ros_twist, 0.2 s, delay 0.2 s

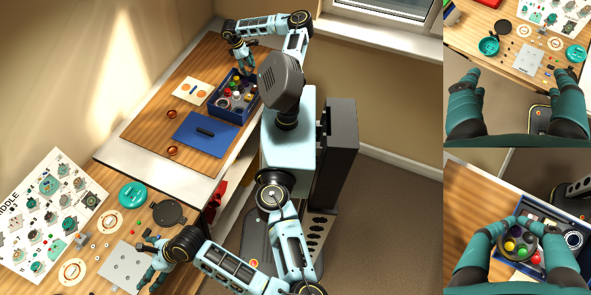R 224 -580 162, -37 -6 -93, -12 99 -2, 0, tips 19 -8 131, 19 8 131, -19 42 132, -19 -42 132. L 402 416 312, 61 5 -79, 9 -100 0, 112, tips 19 66 131, 19 -66 131, -19 -66 131, -19 66 131. Base. Camera 82 680 1316, 14 -56 -82, -99 -15 -7

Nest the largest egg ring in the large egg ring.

right_twist: {linear: {x: -0.002, y: 0.128, z: -0.002}, angular: {x: 0.02, y: 0.14, z: -0.69}}
right_gripper: {position: 0.000}
right_thumb: {thumb_x: 0.000, thumb_y: 0.000, thumb_z: 0.000}
right_index: {index_x: 0.000, index_y: 0.000, index_z: 0.000}
right_middle: {middle_x: 0.000, middle_y: 0.000, middle_z: 0.000}
right_ring: {ring_x: 0.000, ring_y: 0.000, ring_z: 0.000}
left_twist: {linear: {x: 0.000, y: 0.000, z: 0.000}, angular: {x: 0.00, y: 0.00, z: 0.00}}
left_gripper: {position: 0.112}
left_thumb: {thumb_x: 0.000, thumb_y: 0.000, thumb_z: 0.000}
left_index: {index_x: 0.000, index_y: 0.000, index_z: 0.000}
left_middle: {middle_x: 0.000, middle_y: 0.000, middle_z: 0.000}
left_ring: {ring_x: 0.000, ring_y: 0.000, ring_z: 0.000}
cmd_vel: {linear: {x: 0.000, y: 0.000}, angular: {z: 0.00}}
